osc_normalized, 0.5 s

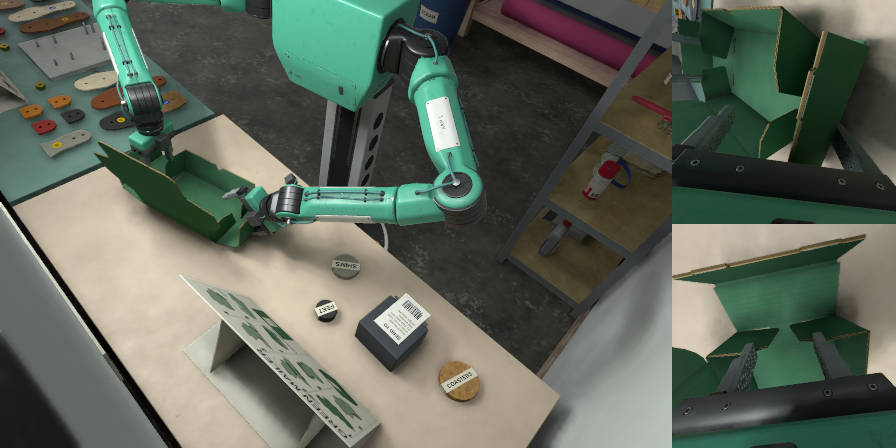R 516 -257 91, 1 0 -100, -100 -7 -1, 66. L 505 28 76, 4 -74 -67, -6 67 -74, 110. Base. Camera 1065 580 987, -58 -29 -76, -55 83 11

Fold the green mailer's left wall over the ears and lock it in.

[-0.001, 0.002, -0.026, 0.003, -0.004, 0.010, 0.01, 0.023, -0.269, 0.184, -0.050, -0.010, -0.001, -1.00, 0.000, 0.000, 0.000]
